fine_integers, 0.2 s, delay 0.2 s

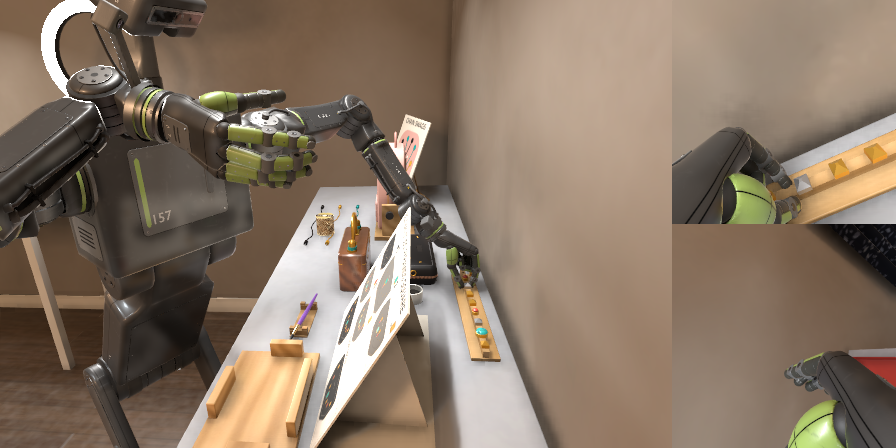R 412 -19 509, 45 89 -2, 82 -43 -38, 96, tips 15 -12 123, 21 106 124, 4 106 125, -13 107 122, -28 104 102. L 336 580 25, 23 -15 -96, -77 -63 -9, 0, tips 16 -38 124, 16 -60 125, 6 -45 64, -10 -42 57, -21 -41 52. Base. Camera 808 -366 577, -65 68 -35, 73 68 -5
41161,-1910,50853,-16342,-6043,-12602,9600,1494,-1203,12306,2112,10565,12424,394,10633,12532,-1255,10668,12163,-2816,10436,10223,33645,57971,2467,27738,-13402,4232,0,1595,-3769,12446,1564,-6044,12521,614,-4486,6368,-983,-4235,5669,-2143,-4142,5186,0,0,0

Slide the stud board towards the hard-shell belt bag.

41154,-1927,50855,-16336,-6035,-12604,9600,1492,-1200,12307,2112,10562,12425,393,10631,12533,-1256,10666,12164,-2816,10434,10224,31440,61033,2468,27963,-13491,3345,0,1585,-4545,12167,1651,-5334,12326,614,-4486,6468,-990,-4242,5630,-2102,-4061,5164,-7,-1,-2
